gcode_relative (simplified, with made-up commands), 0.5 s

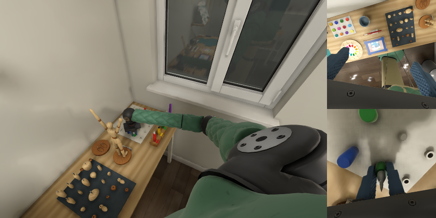R 745 -240 809, 0 0 -100, -29 -96 0, 19. L 563 310 1550, 0 0 -100, 0 -100 0, 110. Base. Head -37 43. Camera 129 -48 1652, 58 -43 -69, -60 -80 1

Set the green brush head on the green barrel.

T1 G91 G1 X-0.2 Y-3.0 Z14.4 A-0.1 B0.2 C1.0 S0.0
